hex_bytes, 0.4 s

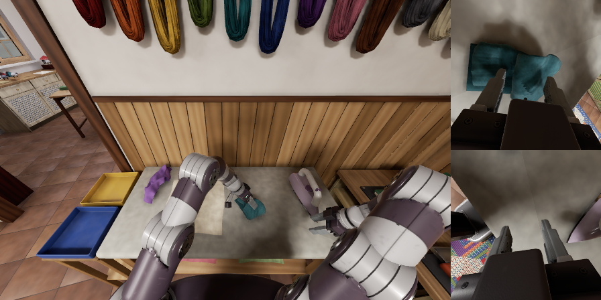R 382 661 297, -45 86 23, 47 1 88, 50. L 124 700 428, 50 86 -2, 55 -34 -76, 64. Base. Camera 1623, 0 63 77, 100 0 0

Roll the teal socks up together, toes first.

8008008008008008007908588C672FA3E83B901530800800800
